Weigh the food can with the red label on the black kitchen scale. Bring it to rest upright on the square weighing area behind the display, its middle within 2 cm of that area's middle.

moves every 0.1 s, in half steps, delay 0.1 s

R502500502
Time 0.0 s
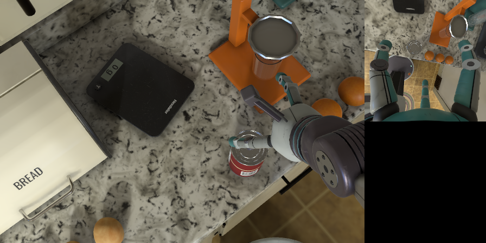C570 R527650304482586548591496542119t500431623i559534623m441534623e556581228

R500494502
R500482502e500482500
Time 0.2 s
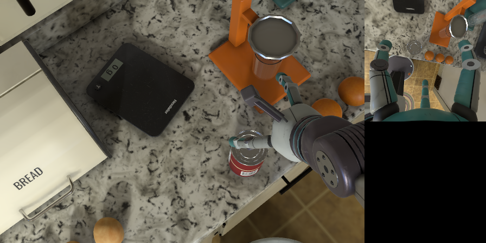C570 R527650303482586548591496542119t500431623i559534623m441534623e556581227

R500464502e500464500
R502452502e500454500
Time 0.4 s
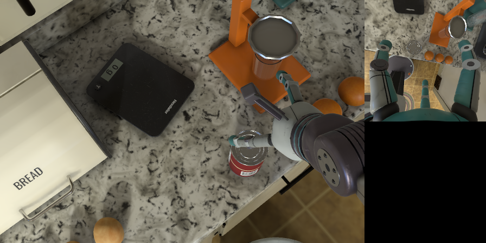C570 R527647303482586548591496542119t500431623i559534623m441534623e556580227

R503448504e502456498
R502452502e500458500
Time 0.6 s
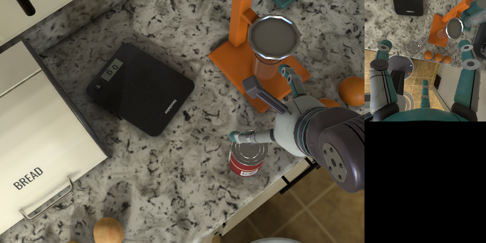C570 R527642303482586548591496542119t500431623i559534623m441534623e556575227

R502456502e500458500
R500462502e500458502
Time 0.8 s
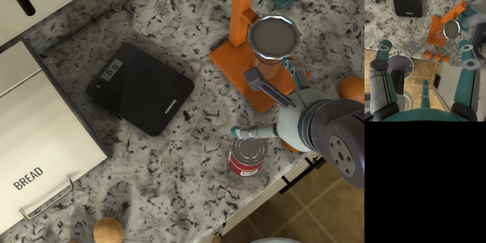C570 R527637303482586548591496542119t500431623i559534623m441534623e556571227

R501474504e499460506
hold
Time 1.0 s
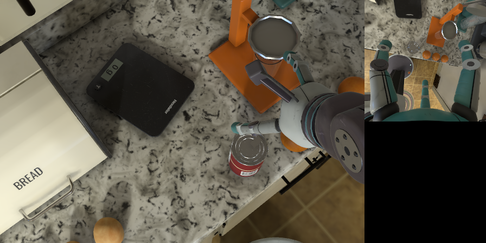C570 R527633304482586548591496542119t500431623i559534623m441534623e556567227

hold
hold
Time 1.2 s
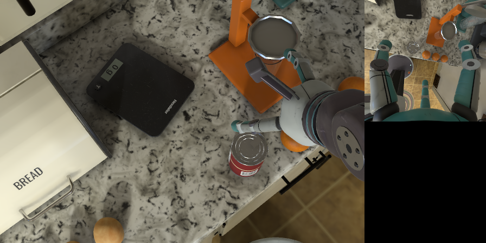C570 R527633304482586548591496542119t500431623i559534623m441534623e556564228

hold
hold
R501512506502498500500t500505500i496498500m504498500
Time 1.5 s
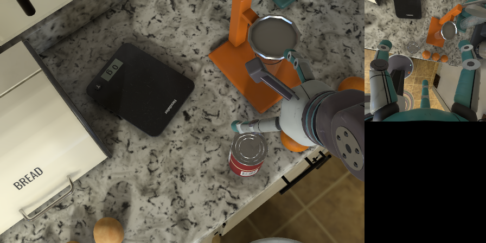C570 R527633304482586548591496542119t500431623i559534623m441534623e556564228

R498526512504494497500
R495548521506492497500t500502500i499499500m501499500
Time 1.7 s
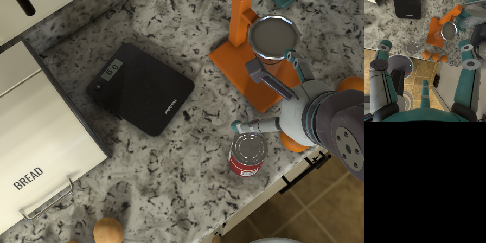C570 R527633304482586548591495542119t500432623i559534623m441534623e556564228

R492566527508490497500t500506502i492495503m508495503
R492584529509488495500t500501500i499500500m501500500
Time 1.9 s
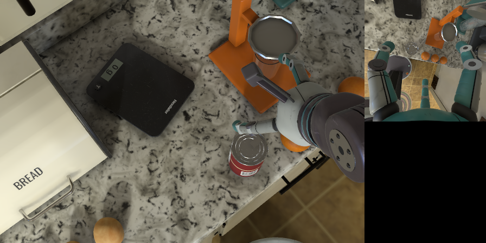C570 R527638306482585549589494545115t500436623i556532623m444532623e555564231

R492594529509488495500t500505501i492495502m508495502
R494600527509488495500t500509502i487492502m513492502
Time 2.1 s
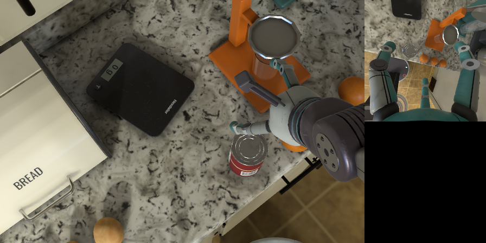C570 R526646309481584551587491548109t500438624i553530625m447530625e552564238

R495602523507490495500t500498499i503502499m497502499
R497602519508492497500
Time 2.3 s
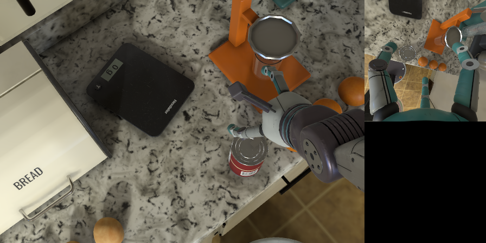C570 R525656312480583553585487551101t500441625i549528625m451528625e549566248

R496602515508492497500i509505497m491505497
R499594510506494497500
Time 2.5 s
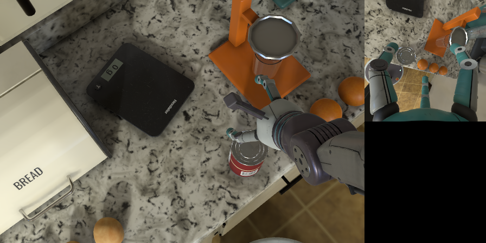C570 R524667314480582554583485554105t500439624i551529625m449529625e545570258

R501582504504496497500
R502562500
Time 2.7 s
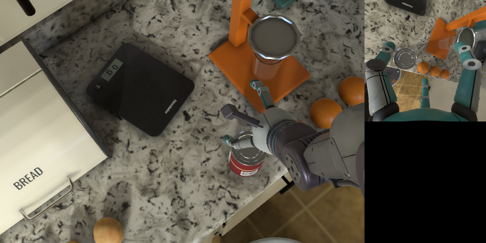C570 R524677315480581555581483555112t500437623i554531624m446531624e541577269

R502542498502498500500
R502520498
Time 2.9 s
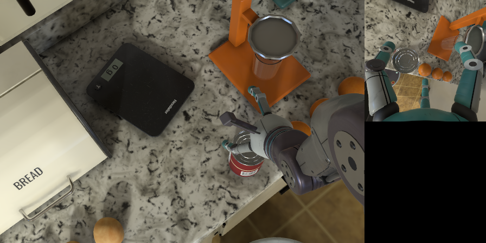C570 R523684316479581556581482556113t500436623i554531623m446531623e538582275

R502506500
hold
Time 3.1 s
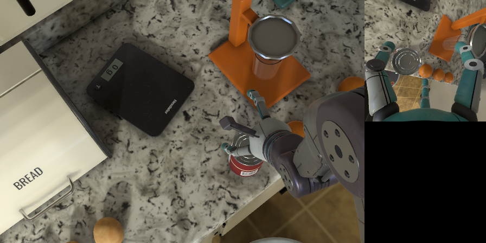C570 R523686316479580556581482556113t500436623i555531623m446531623e537584278

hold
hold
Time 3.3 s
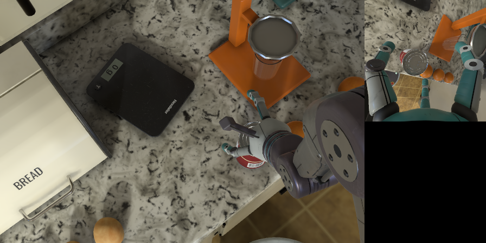C570 R523686315479580556581482556113t500436623i555531623m446531623e537585278

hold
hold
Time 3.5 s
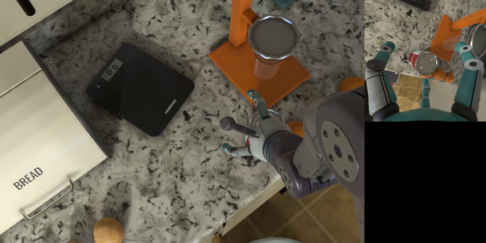C570 R523686316479580556581482556113t500436623i555531623m446531623e537585278

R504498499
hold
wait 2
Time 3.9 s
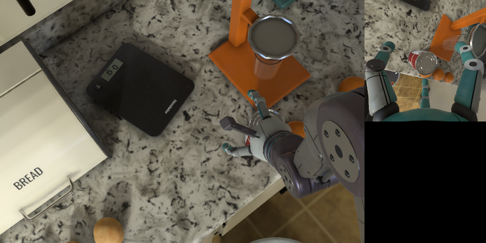C570 R524686315479580556581481556113t500436623i555531623m445531623e538584278

R512512500496504499500t500504501i496498501m504498501
R524528498492508499500t500508501i491495502m509495502
R533548501494512501500t500503501i497498501m503498501
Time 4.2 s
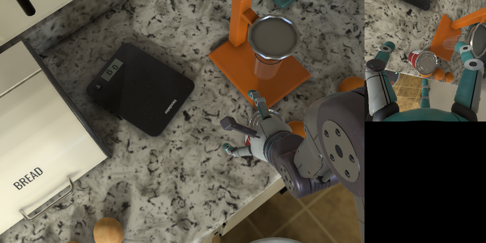C570 R524687315480581555581482556112t500437623i554531623m446531623e538585278

R535564507503516504500t500499499i502501499m498501499
R535572519513516508500
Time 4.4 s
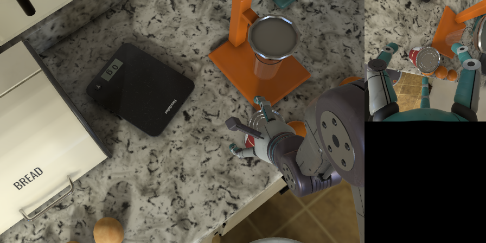C570 R527691315482582554583483553101t500442624i549528625m451528625e538588282

R530570526524514509500
R524558527530510510500t500499500
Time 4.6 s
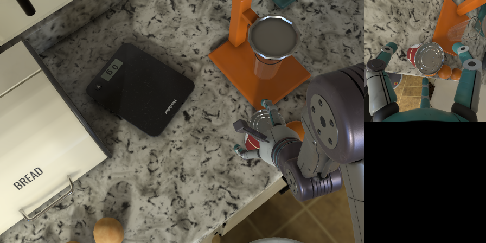C570 R531699317484580558587483547107t500439623i552530624m448530624e538597289

R517544522532508509500
R510528515525504506500
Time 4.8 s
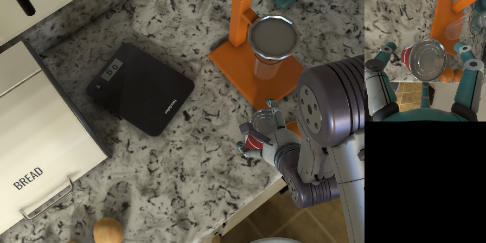C570 R533705320484573566589482542109t500439623i553531623m447531623e539609296

R507518509519502503500
R505508505510502502500
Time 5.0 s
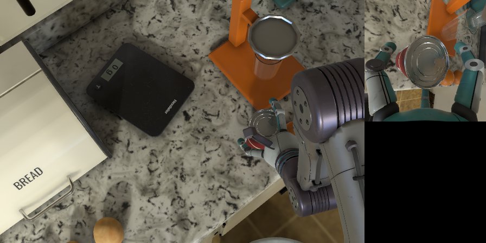C570 R534708322483566573590480539110t500438623i554531623m447531623e539618299

hold
hold
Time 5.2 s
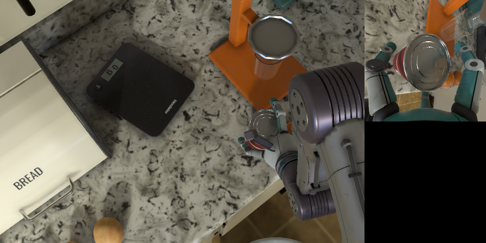C570 R534709323483563576591480537110t500438623i554531623m447531623e539621300

hold
R500504502504500501500t500506500i495497500m505497500
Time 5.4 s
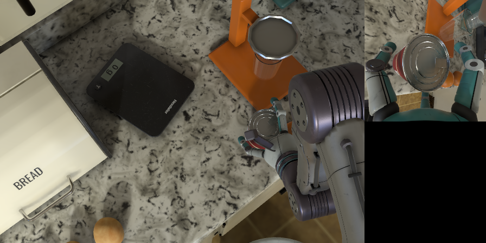C570 R534709323483562576591480537110t500438623i554531623m447531623e539622300

R501506504508500501500
R501506506508500501500
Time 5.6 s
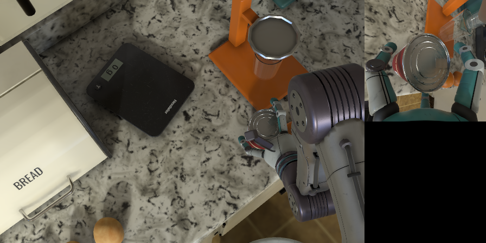C570 R534710324483561577591480537105t500441623i551530623m449530623e539622300

R501506504506500501500i495497500m505497500
R500504502504500501500t500501500i495497500m505497500
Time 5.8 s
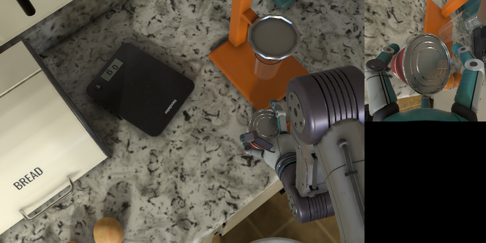C570 R534710324482559579591479536099t500444623i549528623m451528623e539625301

Rt500498500i495497500m505497500
Rt500496500i495497500m505497500
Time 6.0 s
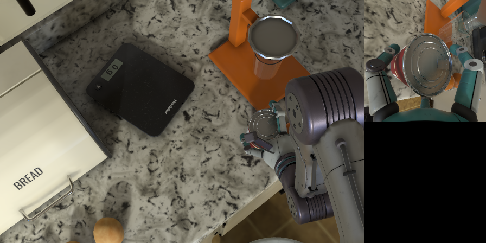C570 R534711325482558580591479536094t500445623i546526623m454526623e539626301

Ri495497500m505497500
Ri495497500m505497500
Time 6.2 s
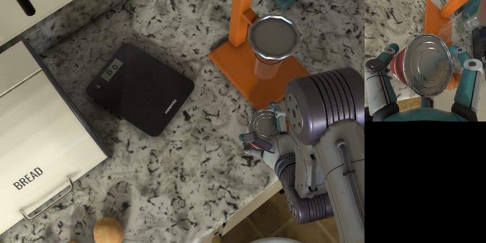C570 R534711325482558580591479536091t500442623i543525623m457525623e539626301

Ri495497500m505497500
Ri499500500m505497500
Rt500504500i499499500m501499500
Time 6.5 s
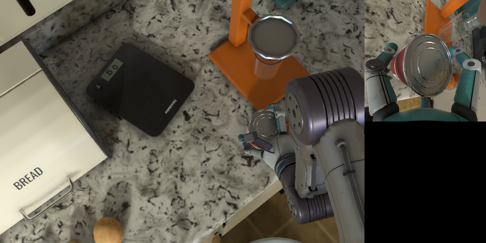C570 R534711325482558580591479536088t500441623i540523623m460523623e539626301

Rt500512501i491495500m509495500
Rt500521500i480488497m519489497
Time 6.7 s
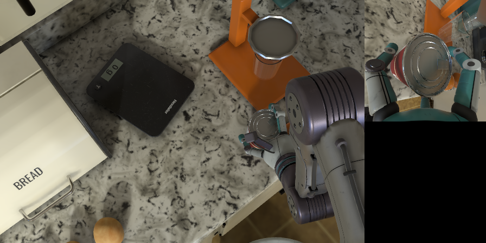C570 R534711325482558580591479536086t500442623i540523623m461523623e539626301

Rt500527498i469482492m530483492
Rt500527497i469482491m531482490
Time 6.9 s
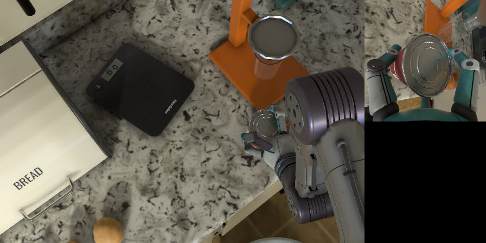C570 R534711325482558580591479536079t500447624i537521623m462522623e539626301

Ri474485493
Ri480488495m529483491
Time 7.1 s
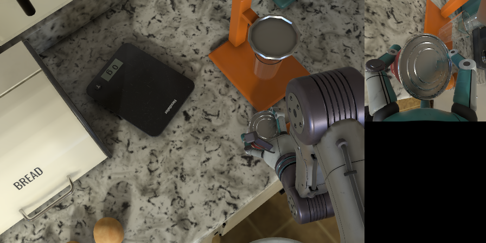C570 R534710324482558579591479536074t500447623i531518622m464521623e539626301

Rm529482491
Rt500527498m528482491
Rm528482491
Rm528481491
Ri480488495m527481491
R500500502i480488495m527481491
R500492502i480487495m527480491
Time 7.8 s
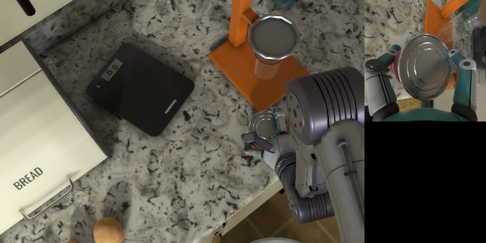C570 R534711324482558579591479536074t500447623i532518622m464521623e539626301

R500484502i480487495m527480491
R498470502500500500500i481488495m526480491
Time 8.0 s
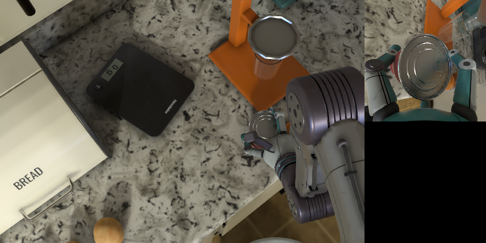C570 R534710325482558579591479536073t500446623i531518622m465520623e539625301

R496460503496498501500i482488495m525480491
R492454503496498501500i482488495m524479491
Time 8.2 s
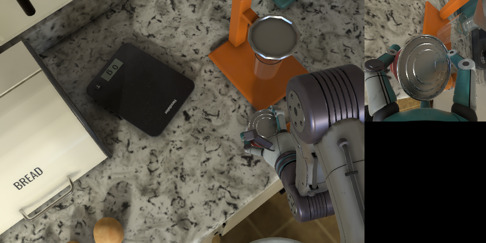C570 R534708325482558579591479536073t500446623i530518622m465520623e539623300

R488456504496498501500i483488495m524479491
R488466504496496499500i483488495m523478491
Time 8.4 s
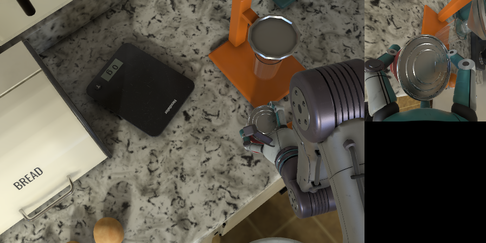C570 R533703325482560578590479537073t500446623i530518622m465520623e539616298

R490476503i483487495m523478490
R494486503498498500500i483488495m523478490
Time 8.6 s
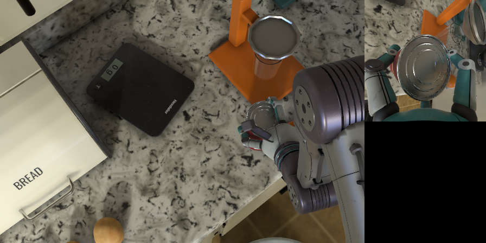C570 R531700326481561577590479539073t500446623i530518622m465520623e539611297

Ri484488495m523477490
Ri484488496m523477491
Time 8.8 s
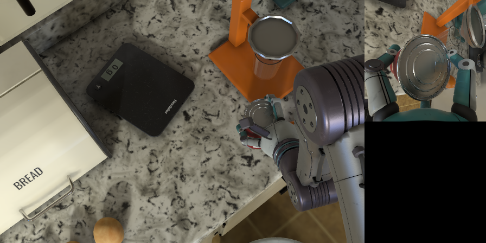C570 R531699326481562576590479539073t500446623i530518622m465520623e538609296

Ri485488496m523477491
Ri485488496m523476490
Ri486488496m523476490
Rt499528498i486488496m522476490
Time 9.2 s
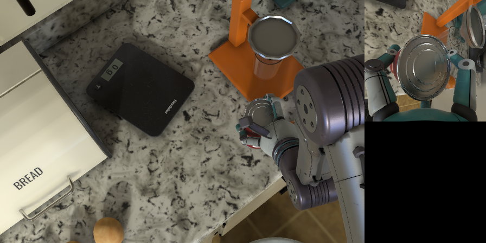C570 R531699326481562576590479539073t500446623i531518622m465520623e538609295

Rt499528499i487488497m522476490
Rt499528499i487488497m522475490
Rt499528499i487488497m522475490
R499498496t499528499i488488497m522475490
Rt499528499i488488497m522475490
R496498501t499528499i488488497m522474490
